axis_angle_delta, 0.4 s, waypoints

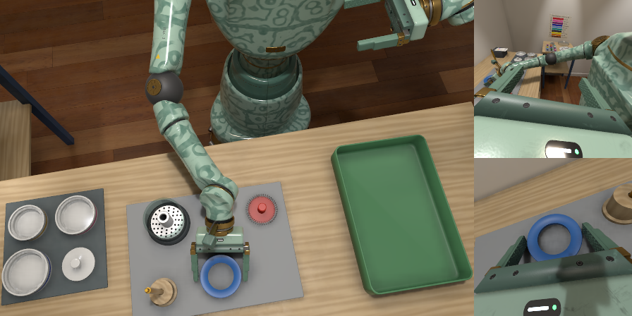R 789 -210 29, 81 -6 -58, -8 -100 0, 110. L 343 113 371, 3 -98 -17, -99 -1 -13, 110. Camera 851 -173 1001, -35 3 -94, 8 100 0

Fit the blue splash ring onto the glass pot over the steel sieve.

right position: 0.0 0.0 0.0; gripper: 9.6
left position: 0.0 0.0 0.0
